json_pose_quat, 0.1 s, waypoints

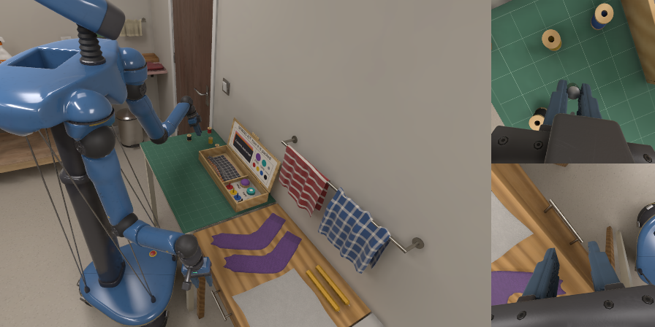R 439 -409 92, 26 0 -97, -97 1 -26, 40. L 332 638 100, 34 -3 -94, -10 -99 -1, 18. Base. Camera 468 -1004 1108, 9 79 -60, 99 -4 10
{"right": {"position": [0.439, -0.409, 0.092], "rotation": [0.093, -0.698, 0.704, -0.093], "gripper": 0.040}, "left": {"position": [0.332, 0.638, 0.100], "rotation": [0.005, 0.983, -0.050, 0.175], "gripper": 0.018}, "base": [0.000, 0.000, 0.000]}

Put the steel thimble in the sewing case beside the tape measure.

{"right": {"position": [0.440, -0.410, 0.092]}, "left": {"position": [0.361, 0.581, 0.109], "rotation": [0.012, 0.982, -0.066, 0.175], "gripper": 0.013}, "base": [0.000, 0.000, 0.001]}
